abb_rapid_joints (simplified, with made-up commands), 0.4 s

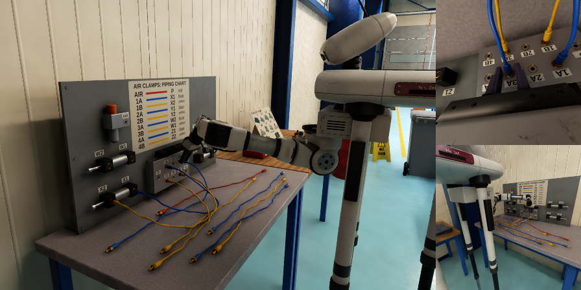R joints -36 104 95 93 -75 -69 -62, 888 -100 1008, 52 1 -86, 0 100 1, 26. Torso joints 663. Base. Camera 63 1070 1443, 46 -85 -24, -88 -48 1
MoveAbsJ [-35.8,103.6,94.8,93.3,-75.5,-69.0,-62.3], v10, fine, tool0;
g_MoveTo 26.3;
Set_torso [663.0];
Set_base [0.0,0.0,0.0];

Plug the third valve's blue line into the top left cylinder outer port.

MoveAbsJ [-39.5,105.1,92.4,97.7,-76.7,-71.0,-64.9], v80, fine, tool0;
